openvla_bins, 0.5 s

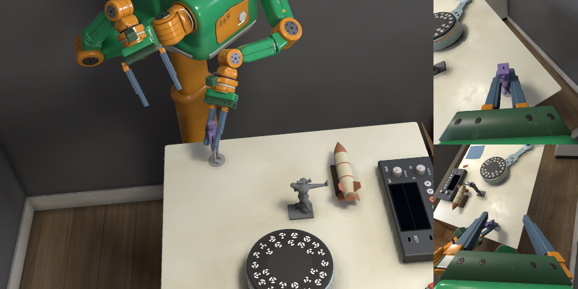R -136 -125 1618, 44 89 11, -90 43 7, 80. L -14 -7 1753, -22 98 -1, -92 -20 33, 16. Camera 1353, -10 -68 -72

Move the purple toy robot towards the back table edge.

128 128 128 128 128 128 255 128 128 128 127 128 129 159
